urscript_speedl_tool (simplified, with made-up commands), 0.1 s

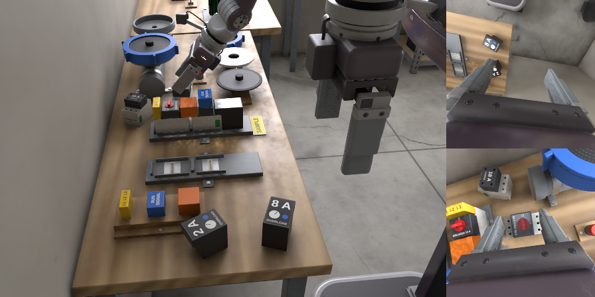R -123 507 929, -63 78 1, 3 1 100, 65. L 126 275 372, 0 100 0, 8 0 -100, 94. Base. Camera 590, -2 62 78, 100 3 0

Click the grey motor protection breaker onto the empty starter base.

right: speedl(in_tool([-0.023, 0.000, 0.029, 0.00, 0.00, 0.00]), a=5)
right: rq_move(79)
left: speedl(in_tool([0.004, -0.001, -0.001, 0.00, 0.00, 0.00]), a=5)
left: rq_move(0)
set_base([0.000, 0.000, 0.00])
